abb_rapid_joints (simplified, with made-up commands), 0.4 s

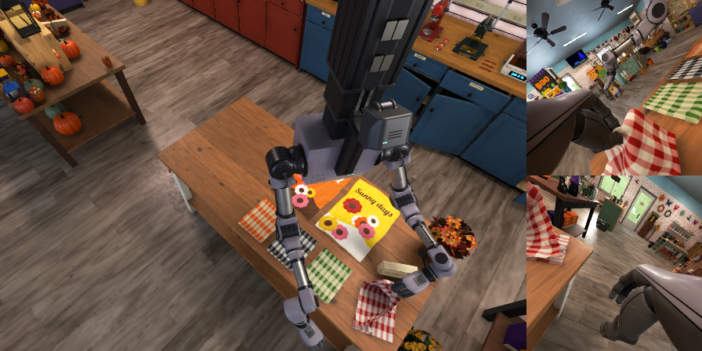R joints 16 -4 77 21 -60 -30, 563 -168 93, 0 12 -99, 89 45 5, 40, tips 15 19 125, 23 74 126, 5 74 125, -13 75 122, -34 76 110. L joints 10 22 92 79 -85 -73, 466 223 172, 8 -37 -93, -20 90 -38, 0, tips 15 -40 125, 21 -53 126, 5 -52 126, -11 -47 121, -28 -48 110. Torso joints 598. Base. Camera 645 -410 1494, -55 11 -83, 19 98 0
T_ROB_R: MoveAbsJ [16.3,-3.8,76.8,20.7,-60.1,-30.4], v10, fine, tool0;
T_ROB_R: g_MoveTo 40.0;
T_ROB_R: Set_thumb [15.3,19.1,124.7];
T_ROB_R: Set_index [22.9,73.9,125.7];
T_ROB_R: Set_middle [5.0,74.3,125.2];
T_ROB_R: Set_ring [-13.3,74.9,121.7];
T_ROB_R: Set_little [-34.0,75.6,109.6];
T_ROB_L: MoveAbsJ [10.0,21.9,91.7,79.0,-85.0,-73.1], v10, fine, tool0;
T_ROB_L: g_MoveTo 0.0;
T_ROB_L: Set_thumb [14.8,-39.9,125.0];
T_ROB_L: Set_index [20.9,-53.2,126.0];
T_ROB_L: Set_middle [5.0,-51.9,125.5];
T_ROB_L: Set_ring [-10.7,-46.9,121.5];
T_ROB_L: Set_little [-28.3,-48.4,109.5];
Set_torso [597.6];
Set_base [0.0,0.0,0.0];

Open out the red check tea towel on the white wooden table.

T_ROB_R: MoveAbsJ [16.4,-3.8,76.8,20.8,-60.1,-30.4], v150, fine, tool0;
T_ROB_R: g_MoveTo 40.3;
T_ROB_R: Set_thumb [15.4,18.8,124.7];
T_ROB_R: Set_index [22.6,74.1,125.7];
T_ROB_R: Set_middle [5.0,74.1,125.3];
T_ROB_R: Set_ring [-13.6,75.0,121.6];
T_ROB_R: Set_little [-34.4,75.3,109.6];
T_ROB_L: MoveAbsJ [15.4,13.2,87.6,71.3,-90.6,-75.0], v100, fine, tool0;
T_ROB_L: Set_thumb [17.8,-63.9,115.0];
T_ROB_L: Set_index [19.9,-40.2,120.8];
T_ROB_L: Set_middle [5.0,-45.8,122.5];
T_ROB_L: Set_ring [-10.3,-47.0,121.1];
T_ROB_L: Set_little [-28.7,-49.0,109.5];
Set_base [-3.2,11.6,4.0];
